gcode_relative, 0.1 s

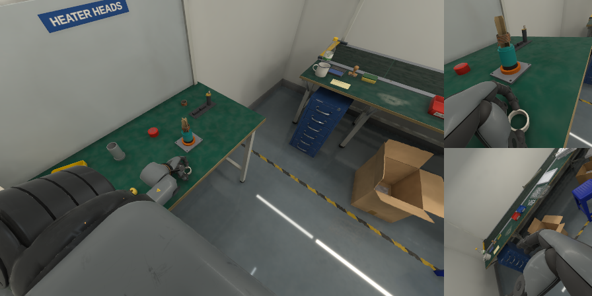R 487 -316 438, 63 76 -20, 68 -65 -34, 96, tips 17 -13 122, 29 106 123, 6 107 125, -18 107 121. L 369 413 0, 29 -32 -90, -66 -75 5, 17, tips 16 -22 107, 26 -69 109, 6 -44 69, -13 -40 61. Base. Head 35 52. Camera 112 42 716, 51 35 -79, 57 -82 0

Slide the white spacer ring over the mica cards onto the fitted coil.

T2 G91 G1 X-0.1 Y-0.3 Z1.1 A0.0 B0.0 C0.0 S2.5
